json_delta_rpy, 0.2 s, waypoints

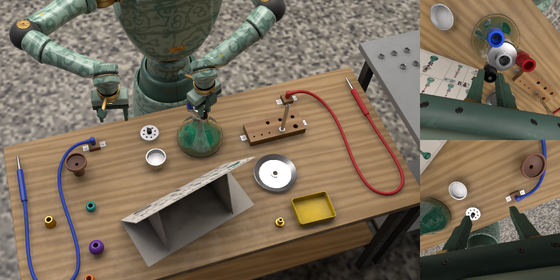R 464 -302 254, 1 0 -100, -22 -98 0, 68. L 506 -8 230, 0 2 -100, -41 91 2, 21. Base. Camera 1534 -367 1719, -51 19 -84, 31 95 3

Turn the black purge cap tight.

{"right": {"position": {"x": -0.3, "y": 0.3, "z": -0.4}, "rotation": {"roll": -0.4, "pitch": 0.1, "yaw": 0.4}}, "left": {"position": {"x": -0.3, "y": 0.2, "z": -0.7}, "rotation": {"roll": 0.0, "pitch": 0.7, "yaw": -48.7}, "grip": 0.14}, "base": {"forward": 0.0, "left": 0.2, "turn_left": 0.0}}
